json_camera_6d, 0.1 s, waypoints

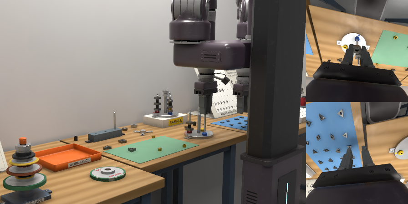R 403 37 1841, -1 98 18, -71 12 -70, 30. L 216 36 1696, 0 98 18, -71 12 -69, 24. Base. Camera 446, 0 -98 -17
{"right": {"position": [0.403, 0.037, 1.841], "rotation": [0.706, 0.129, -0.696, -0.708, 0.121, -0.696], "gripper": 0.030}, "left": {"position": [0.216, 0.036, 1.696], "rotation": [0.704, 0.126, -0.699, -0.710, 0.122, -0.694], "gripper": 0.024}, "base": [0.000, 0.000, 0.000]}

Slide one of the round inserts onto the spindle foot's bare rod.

{"right": {"position": [0.403, 0.037, 1.842], "rotation": [0.712, 0.130, -0.690, -0.702, 0.117, -0.703], "gripper": 0.030}, "left": {"position": [0.216, 0.039, 1.697], "rotation": [0.704, 0.127, -0.699, -0.710, 0.124, -0.693], "gripper": 0.000}, "base": [0.000, 0.000, 0.000]}
